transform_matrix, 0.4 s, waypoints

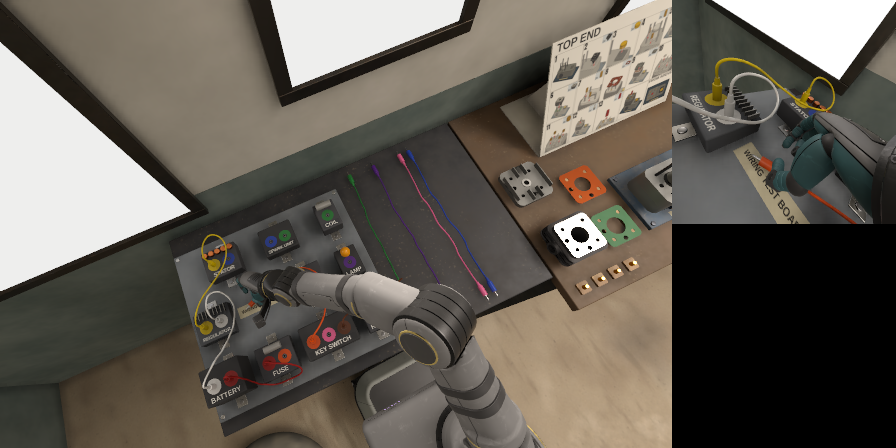R 534 298 37, -13 35 -93, 93 36 0, 10, tips 14 23 90, 14 55 92, 6 36 62. Base. Camera 282 130 901, 35 -11 -93, -45 -89 -6
matrix: -0.331 0.934 -0.134 0.534 0.865 0.358 0.351 0.298 0.376 0.000 -0.926 0.037; gripper: 0.010; thumb: 0.014 0.023 0.090; index: 0.014 0.055 0.092; middle: 0.006 0.036 0.062
base: 0.000 0.000 0.000

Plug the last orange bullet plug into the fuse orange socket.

matrix: -0.340 0.930 -0.138 0.524 0.862 0.367 0.349 0.295 0.375 -0.001 -0.927 0.008
